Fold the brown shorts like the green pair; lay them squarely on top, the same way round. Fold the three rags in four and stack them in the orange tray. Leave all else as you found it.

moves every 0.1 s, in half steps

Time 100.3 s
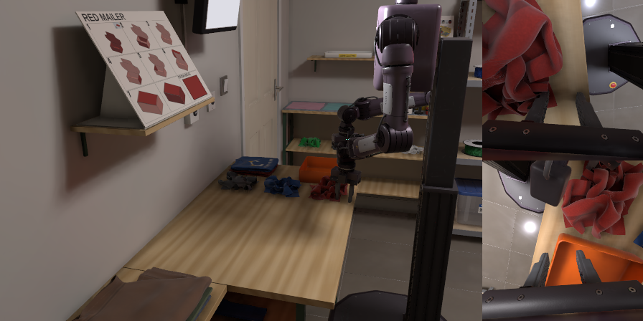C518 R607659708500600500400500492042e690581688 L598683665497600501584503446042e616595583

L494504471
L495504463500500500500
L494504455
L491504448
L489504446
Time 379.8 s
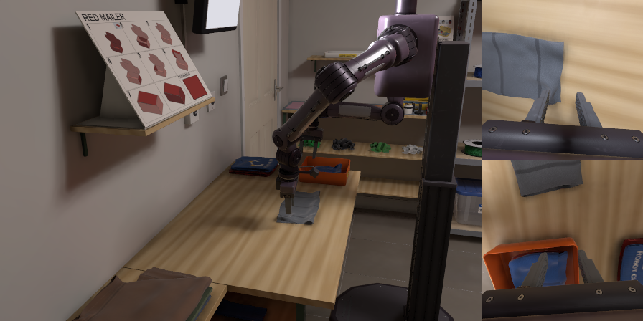C518 R569652716493600502405492530047e654603704 L539668613504598517477518404041e564547555

R546488550 L517504512485500504500
R545490551501500502500e511496470 L516506513485500504500
R544490550501500502503e507496471 L519508513487500503503
R538494543e511496478 L516506513488500502500
R532496536e514496489 L512506511490500503500
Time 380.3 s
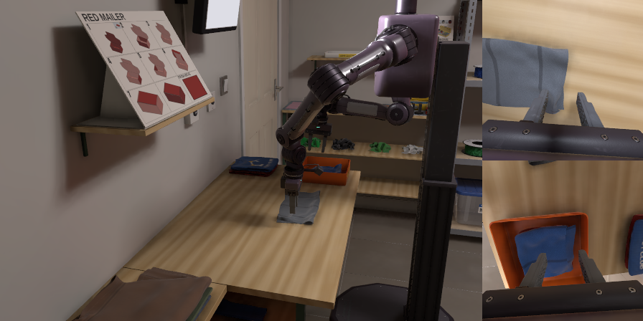C518 R580650729492600503405491530050e659601696 L543670616501600505476505403044e560549561

R527498527e512496493 L509506508493500504500
R519498520e507498496 L508504506496500501500
L504500502497500500500
L501498502
R501498502
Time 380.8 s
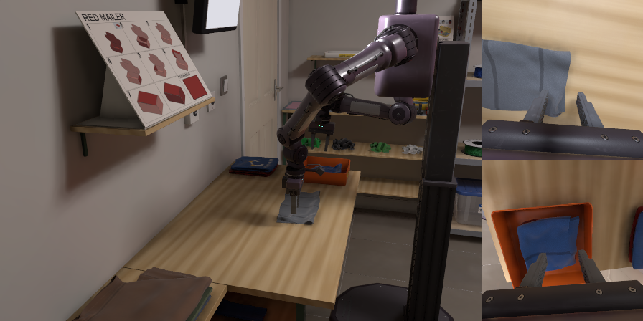C518 R583650732492600503405492530050e661601694 L544671617501600502476502403044e559550564

hold
L504504502
R503500500 L504532505504500499500
L504558507507498499500
L504548505504498499500
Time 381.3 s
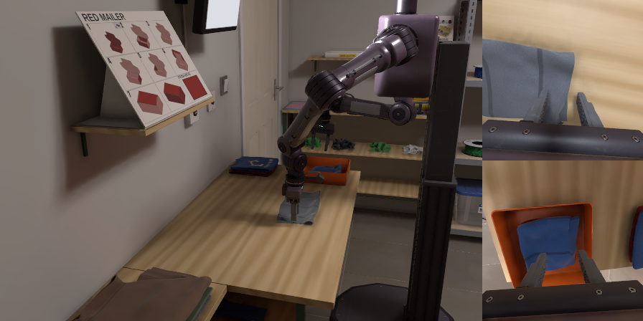C518 R583650732492600503405492530050e661601694 L544679618502600505477505403044e559554566

L501526502
L501516502
L504514502
L503510500
L502506499
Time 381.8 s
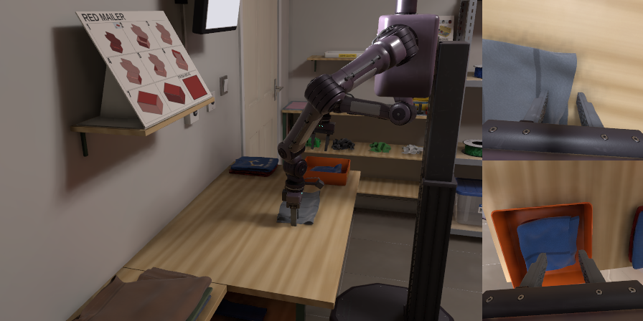C518 R583650732492600503405491530050e661601694 L544683619501600505477505403044e559557568

hold
hold
hold
L501504502502500499494
L503504503503500500488
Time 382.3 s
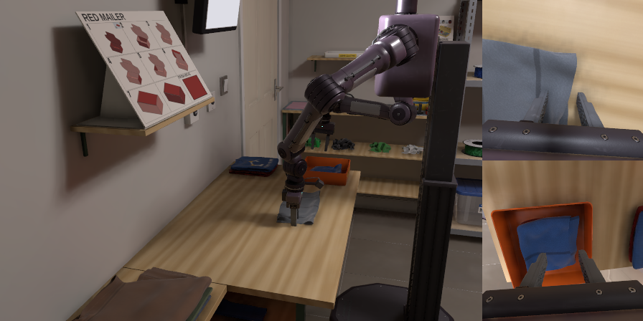C518 R583650732492600503405492530050e661601695 L544683619502600505477505403045e559557569

L502504506
L504504507503500500481
L506504516506500498500
L506504511504500499493
L506504513504500499500
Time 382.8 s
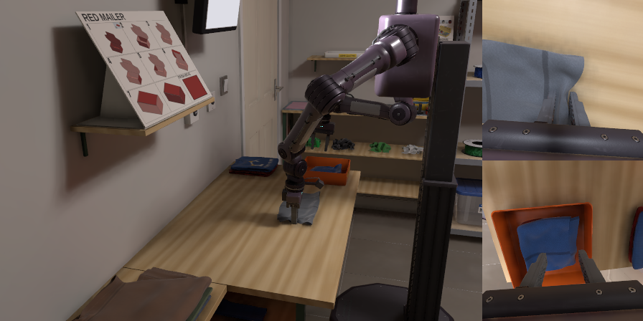C518 R583650732492600503405492530050e661601694 L544683620501600506477507403020e559557568

L506504511504500499493
L507504515507500499500
L506504511506500498495
L506504511506500498500
L505504506507500499495
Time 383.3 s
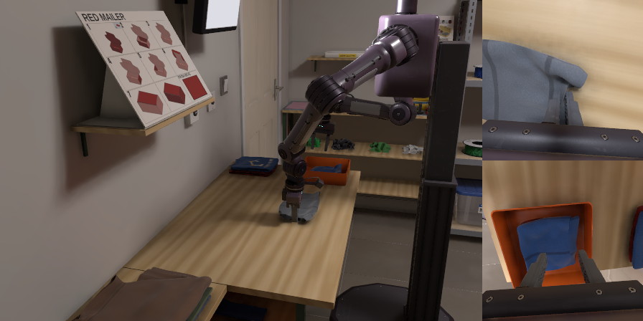C518 R583650732492600503405492530050e661601694 L545683622503599512477512403005e559557568

L505504506507500499500
L504504505506500498500
hold
hold
hold
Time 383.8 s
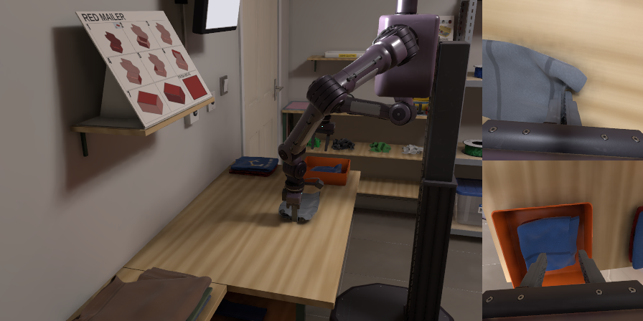C518 R583650732492600503405492530050e661601694 L545683622504599515478515404004e560557567

L505498506
L505492509
L503484510498500501500
L505476512497500503500
L506472513496500501500
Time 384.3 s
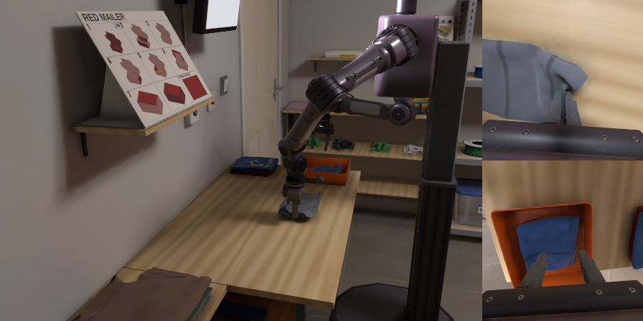C518 R583650732492600503405492530050e661601694 L545680625503599513477514404004e560556566

L507468515496500501500
L507464521494500502500
L506462523493500501500
L509460529493500501500e482486522
L510460534493500501500
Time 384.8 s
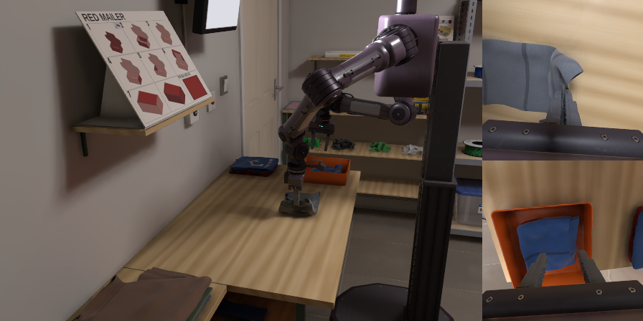C518 R583650732492600503405492530050e661601694 L547669631502600508477508403004e557553569

L511458538494500502500
L510458541494500502500
L512462542493500501500
L513468544493500501500
L513476544493500501500
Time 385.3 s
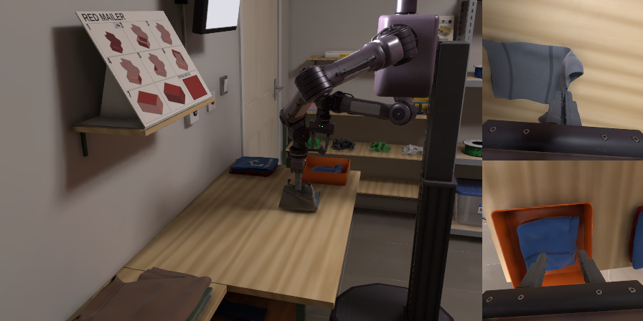C518 R583650732492600503405492530050e661601695 L550659643501600502477502403004e552551577

L513486544493502501500
L513496547490500503500
L514504548488500505500
L514512548487500503500
L512516549487500503500
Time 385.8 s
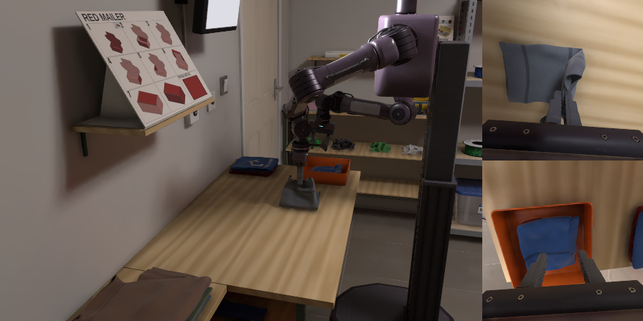C518 R583650732492600503405492530050e661601695 L553660656498600491477491403004e550555595

L512518549487500503500
L514518545488500505500
L514520543490500503500
L512524539491500502500
L509526536491500502500
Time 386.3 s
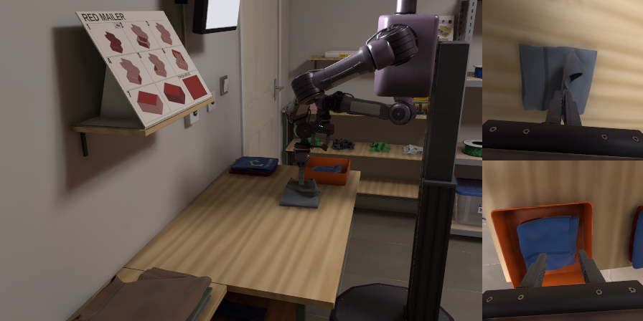C518 R583650733492600503405492530050e661601695 L556667669496598481478480405004e554561617

L508528532494502502500
L509528529495502504500
L509528524494500502500
L507526521
L507524518498500501500
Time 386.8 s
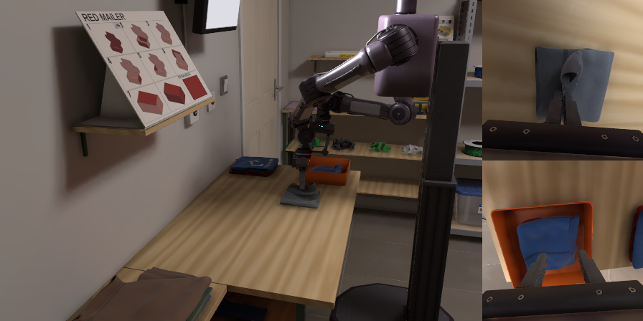C518 R583650733492600503405492530050e661601695 L558675676495597476478475406004e562566632

L503522513497500503500
L503520510
L504514507498500501500
L504510505
L501504502
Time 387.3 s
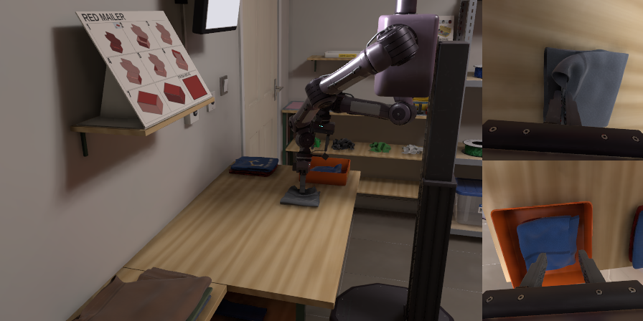C518 R583650733492600503405492530050e661601695 L558680679494596474478473406004e568568638

hold
hold
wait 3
L501498494
hold
hold
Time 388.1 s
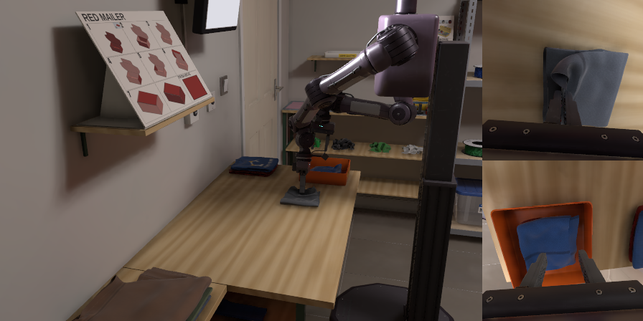C518 R583650733492600503405492530050e661601695 L558679679494596474478473406004e568568638

L500500497
hold
hold
L503496497502500499516
L502496496504500499520
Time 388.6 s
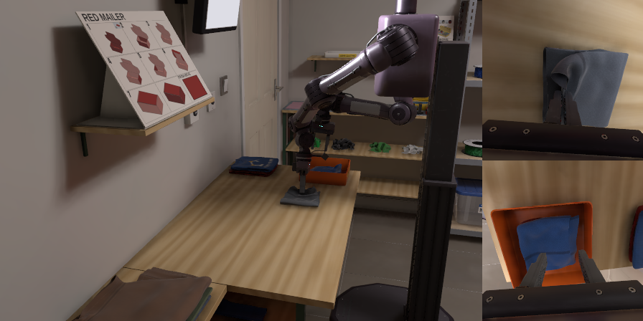C518 R583650733492600503405492530050e661601695 L558679679494596474478474406004e567568638

L501496502507500499500
L502496506509500498500
L505496512509500498500
L506498513509500498505
L507500518510500497500
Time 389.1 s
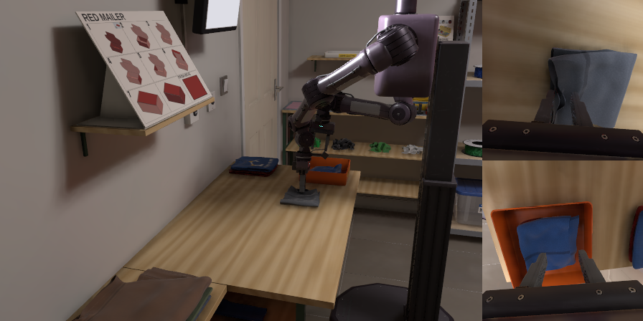C518 R583650733492600503405492530050e661601695 L559679682496598482478482404025e565568634

L508498519513500497500
L507496518513500497500
L504494517513500497500
L505490519515500496500
L506486516513500497504
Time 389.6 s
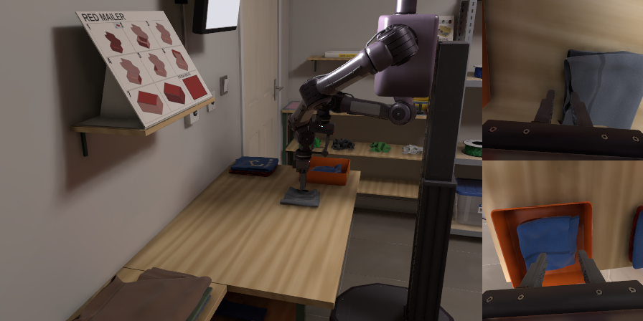C518 R583650733492600503405492530050e661601695 L560677687499600495477495403025e562567630

L505484509512500498500
L503480503510500500506e482486481
L502474499
L501470494502500499500
L500468490
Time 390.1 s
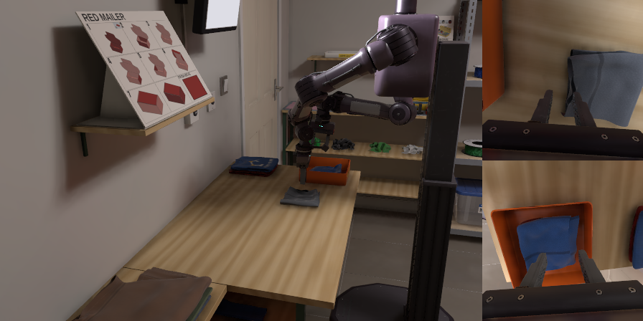C518 R583650733492600503405492530050e661601694 L560671688500600500477500403031e558564625

L499466486
L499466486
L499470486500500500503
L498476488
L500482490
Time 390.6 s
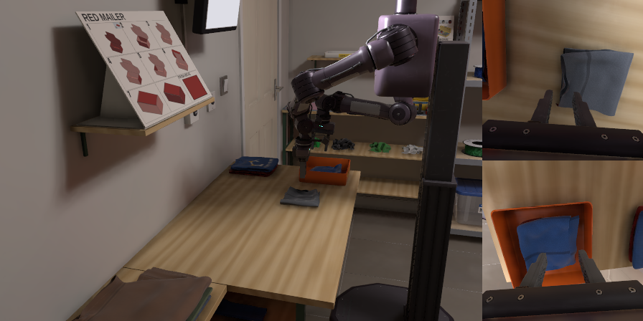C518 R583650733492600503405492530050e661601694 L559663685500600500477500403033e554560619

L502490493
hold
hold
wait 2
R502498493 L501498494500496500500
R501500489 L501498489500492500500
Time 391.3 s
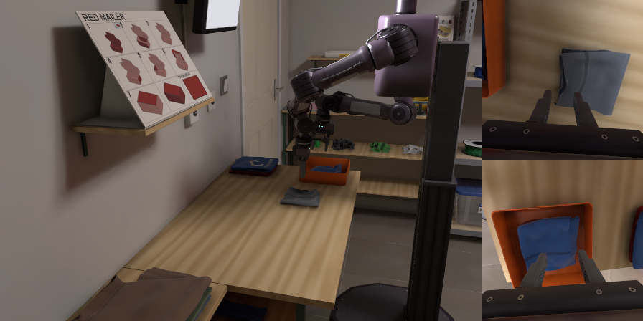C518 R583650732492600503405492530050e661601694 L559662684500600500479500402034e553560618

R500502484500498500500 L502498483501490502500
R500502482 L502498480501488502503
R499502477 L502498477500484500500
R498502473 L502498475500480500500
R499504470500498500500 L503498469501478502500
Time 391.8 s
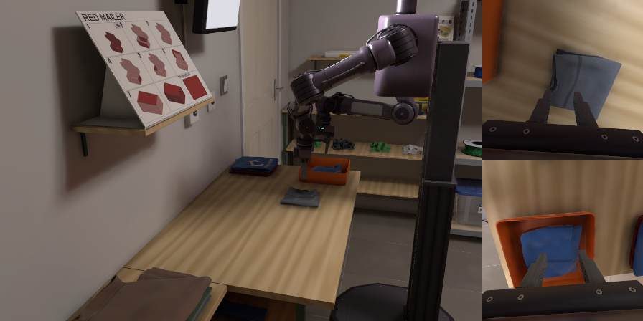C518 R582651726492600503405492529050e664601697 L559662678499600501494501400037e553560612

R499506467 L503498466501476502504
R498508463499498498500 L503498466501472502500
R497510459 L503498463501470502500
R496510457500498500500 L503498463501468502500
R497512459 L506498466501468502503
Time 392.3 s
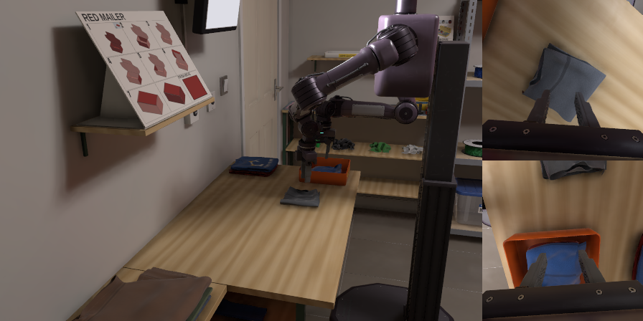C518 R581654715493600502404493527050e667601702 L560662668497600502523502403041e553562601

R495512460500498500500 L506498469501468502500
R495512460500498500500 L507500471501466502500
R494514458500498500500 L508500475501466502500
R493516460500498500500 L509500477503468500500
R492516460 L511502478506470498500
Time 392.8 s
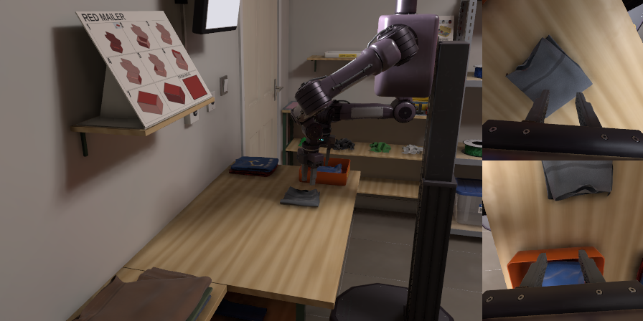C518 R579658704493600503404493525050e667601712 L562662661496600503552504415041e554564592

R493518460500498503500 L510504481509468498504
R494520461 L512508483509468498500
R494520461498498501500 L512510483507468496505
R494520461498498501500 L510514484507470496500e511504470
R494520464498498501503 L510516484507470496500e513504471
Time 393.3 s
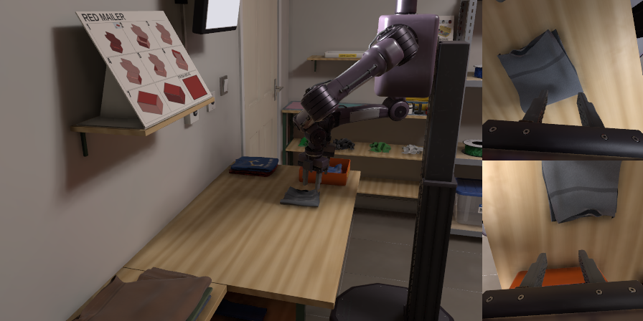C518 R577664693492600503403492524050e662601721 L564665656497600509575508435046e558566582

R493522467497498503500 L511518485507468496500e516508469
R493522467493498504500 L511518488509468498500e517510470
R496522467488498502500 L511522488509468498500
R496524467485498504500 L511522488507470496503
R496524470485498504500 L511522491507472496500
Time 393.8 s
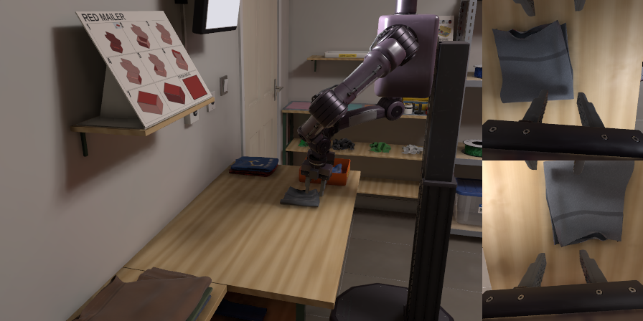C518 R575671684489599493403491523053e658601724 L567671653497599516592509461046e563569574

R495522475487498503500 L509522492507474496500
R495518478488498505500 L509518495506478498500
R497514484490500503500 L507514496504482499500
R498512488493500501500 L506512498504486499500
R500510490496498501500 L506510498504490499500
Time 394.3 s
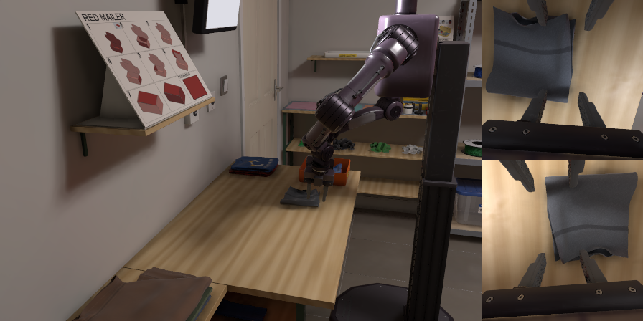C518 R573676679488598484403491523053e656601724 L568676652495598520597509479049e567571570

R502512496 L504510499
R503516500498500501500 L503514500500498500500
R501518502 L504518502
R501518502 L503520500
R503516500 L501518502
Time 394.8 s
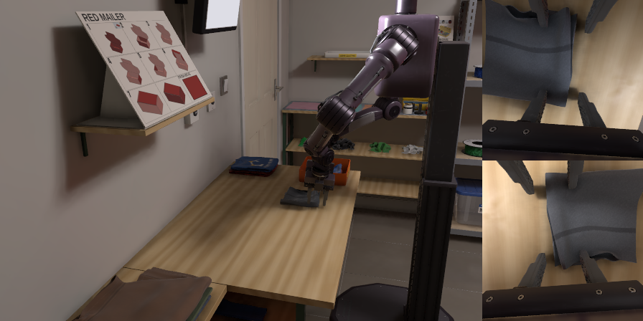C518 R573680679487598483403491523053e655601725 L569680652495598521598509481049e568573571

R503514500 L502514499
R502510499 L503510500
R502508499 L503508500
hold
hold
hold
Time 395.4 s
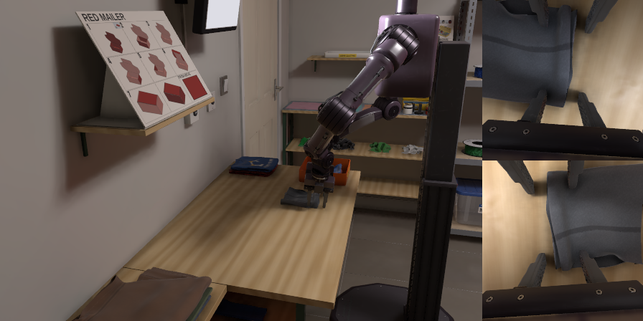C518 R573682679487598484403491523053e654601725 L569683652496598520598508481049e569574572

hold
R500502500500500500493 L501504502501500502495
R498502501500500503486 L498504501500500503488
R496502501 L496504501501500504500
R494502502501502504479 L494504502501500504482
R490502503501502504500 L490504503501498504500
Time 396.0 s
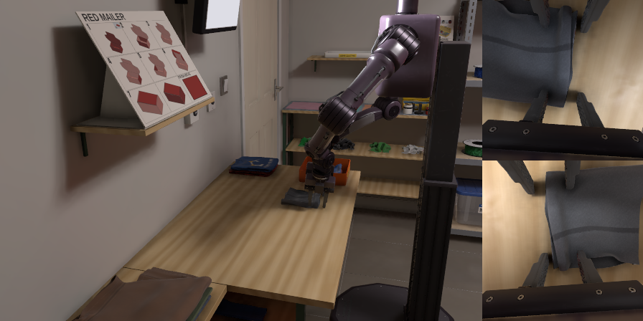C518 R573682679486598484403490523037e654601726 L570683652495598521598509480037e569574572

R491502502501500504488 L478502505502496509487
R490502503501500507500 L481502505502498509500
R494502502501502507492 L487502503502498509492
R493502504501502507500 L484502503503498510500
R493502504501502507493 L493502504502498509493
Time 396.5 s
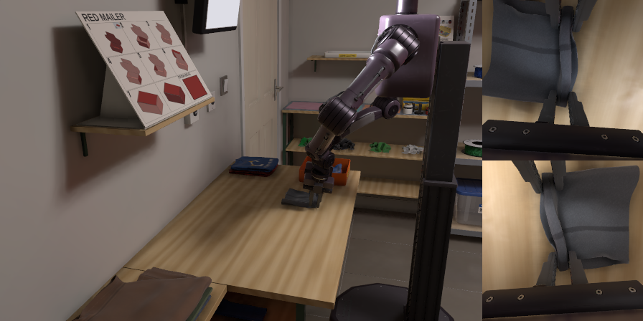C518 R570683679481597485404485523018e654600728 L566683652490597522597514482018e569574571

R493502504502502509500 L490502503502498512500
R494502502503502510493 L493502504503498513494
R495502504502502509500 L490502503503498510500
R498502504501502507500 L497502500502498506500
hold
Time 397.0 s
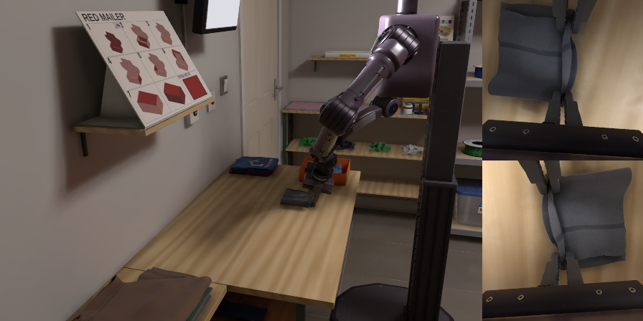C518 R568682680473595487406477525010e654599732 L564682653481595524596523484006e569574571

R503502503501500502496 L502502496498500501500
R503504503502500499504 L502502496498500501508
R503504503502500499490 L503502497498500501490e494496505
hold
L502502496499500498500
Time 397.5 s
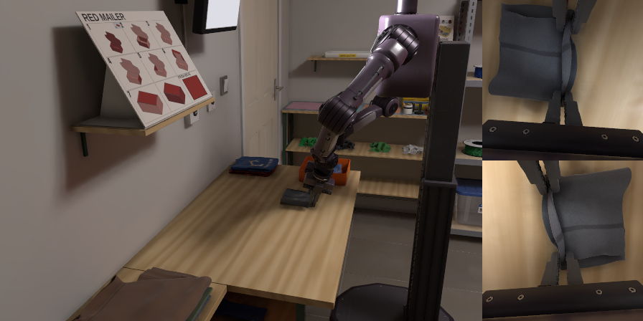C518 R568682680472595487406476525010e654599732 L564682653480595524596524484006e569574571

hold
hold
hold
hold
hold
R503502503 L503498497
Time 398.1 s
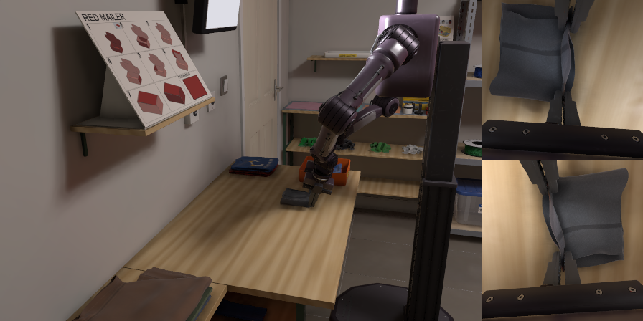C518 R568682680472595487406475525006e654599732 L564682653480595524596524485002e569574571

R503496503 L502492499
R503490503500500500500 L499484498498500501500
R503484503 L499476498
R500478503 L499474498
R500476503501500502500 L499476498501500502500
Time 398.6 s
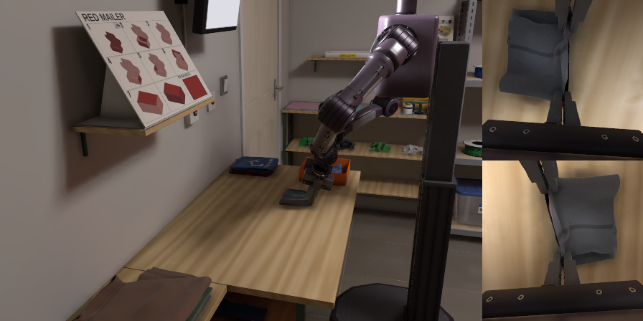C518 R567678680472595487406475525004e655599733 L563678653480595523596524484002e568572569

R500482503 L499482498
R500488503 L500488500
R500494503
L502498499498500501500
R503498503 L502500499
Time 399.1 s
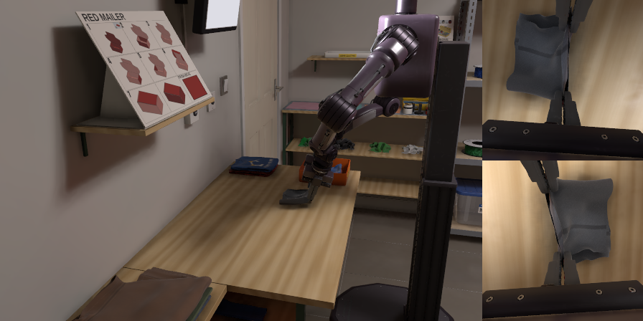C518 R567675680471595487406475524004e656599733 L563675653479595524595525484002e568571568

hold
hold
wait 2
Re480494519
Re462486536
R500500503e457482538
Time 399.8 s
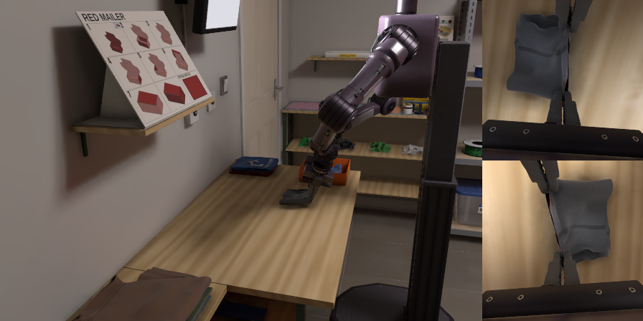C518 R567675680471595487406474524004e652597737 L563675653479595524595526484002e568571568

Re455480537
Re454478535
Re453476534
R503496503e460480527 L503496500
R499486506e479488515 L500488500
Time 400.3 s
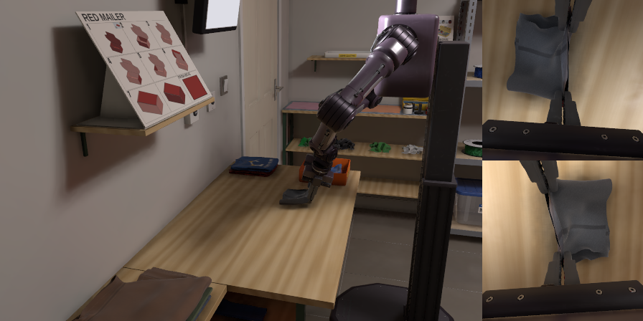C518 R567675680471595487406474525004e640591746 L562675653479595524595525484002e568571568

R497476505501502502500 L496476501
R494466508 L493466504500500503500
R492454509501500504500 L489456506501502504500
R492446512501500504500 L489446509501502504500
R490440516501502504500 L489440512
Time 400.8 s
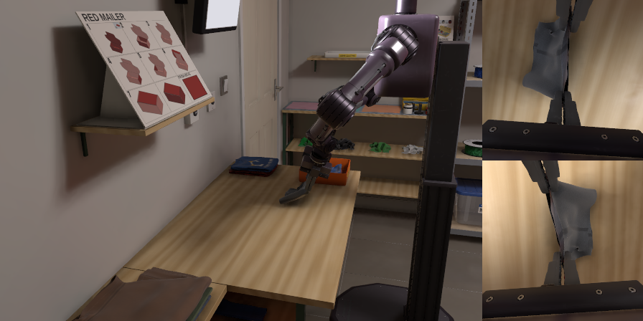C518 R565666681469594488407472525004e641590749 L560666655477594525595528484002e567567566

R488436517501502504500 L487438513498500504500e486484501
R490434519503502503500 L488436517499502506500e484484508
R495434525503504503500 L492436522499504506500e485490513
R500432531501504504500 L497436528e482496522
R507436540503504503500 L502436537500502503500e478500536
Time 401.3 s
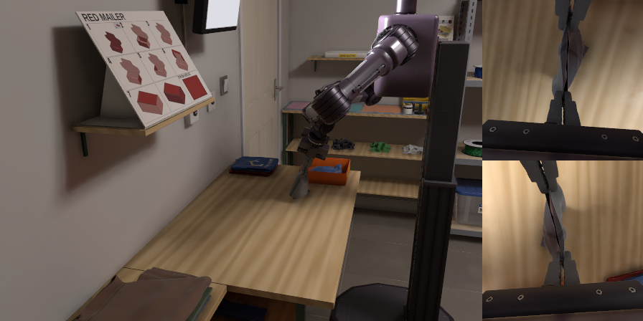C518 R562646688464593489409468527004e643589750 L557647661474593526593531482002e563564568

R511444548503504503500e501486523 L507444543500504503500
R511458551503504503500 L508460548500504503500
R513472554501504502500 L511472551500504503500
R517482556 L515480553
R519486554500504500500 L516486551498502501500
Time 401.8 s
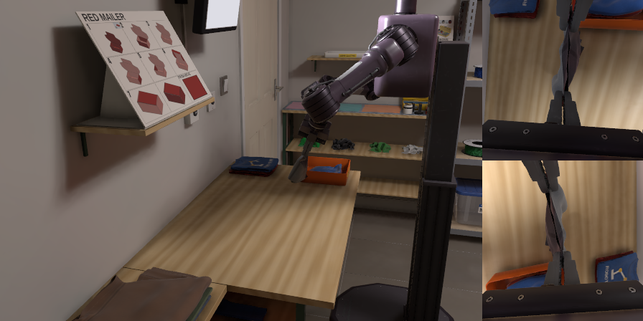C518 R565636701462592491411466530004e647584758 L559636675473592528592534479002e558567582

R519488552 L518490550
R518492547 L517494546500502500500
R517494543501502502500 L515496540500504500500
R515498534 L513498531
R512498527500502500500 L511500522
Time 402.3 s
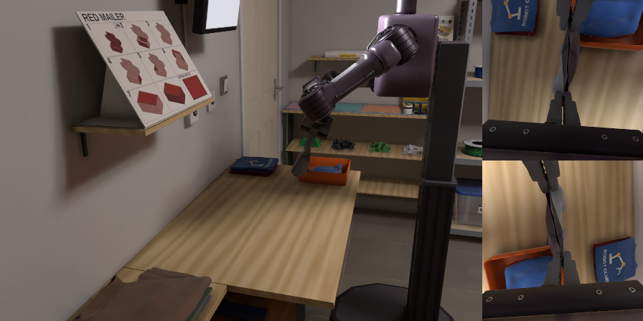C518 R570634714462592492411466532004e656577766 L563634688473592528591534477002e557570597

R507498518 L509500514
R504498507 L505500506
hold
R502500499
hold
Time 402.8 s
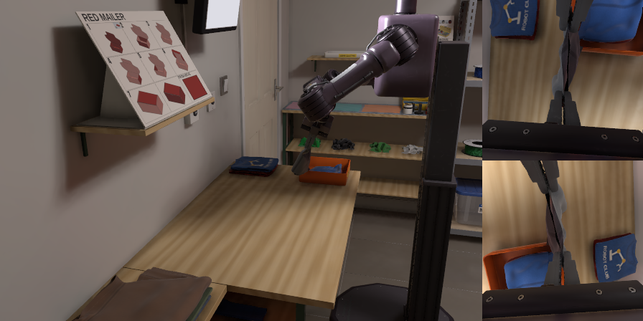C518 R571634716462592492411466532004e657575767 L564634690473592528591534477002e558570600

hold
hold
hold
hold
hold
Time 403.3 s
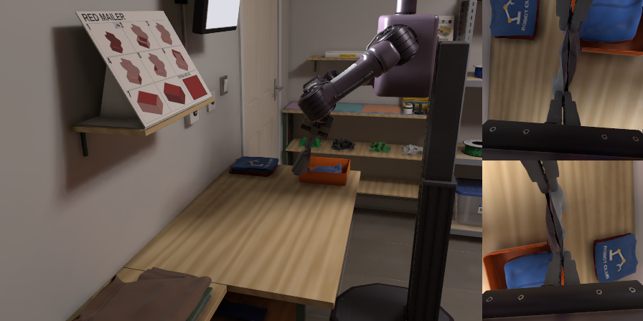C518 R571634716462592492411466532004e657575767 L564634690473592528591534477002e558570600

hold
hold
hold
hold
hold
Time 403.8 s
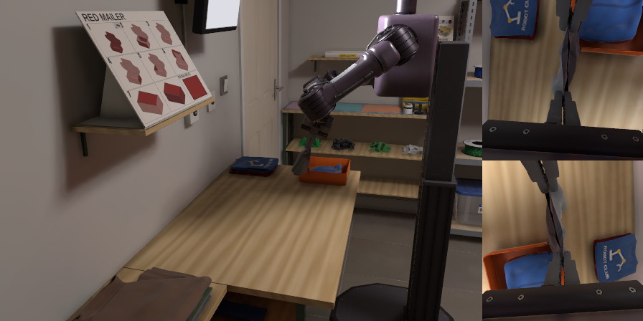C518 R571634716462592492411466532004e657575767 L564634690473592528591534477002e558570600

hold
hold
hold
hold
hold
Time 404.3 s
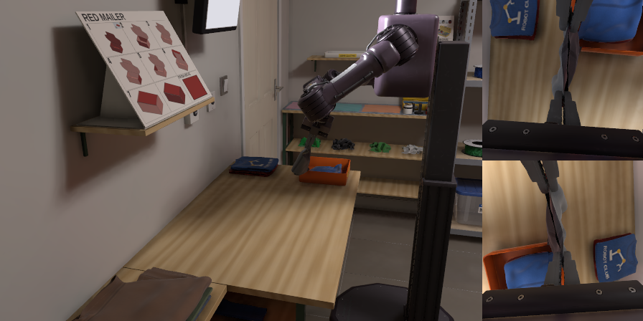C518 R571634716462592492411466532004e657575767 L564634690473592528591534477002e558570600

B500499500
B500493500
B500482500
B500469500
B500459500
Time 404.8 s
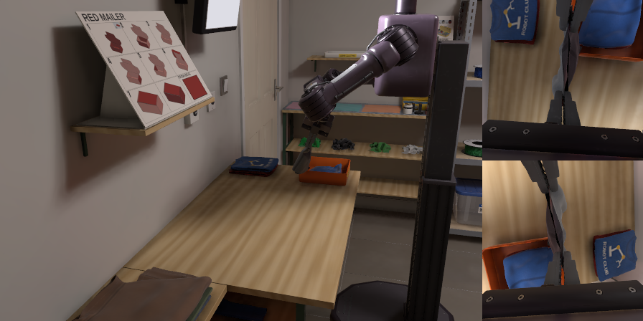C518 R572634720462592492411466532004e660575774 L565634694473592529591534477002e560570607

B500453500
B501451500
B501452500
B500458500
B500467500
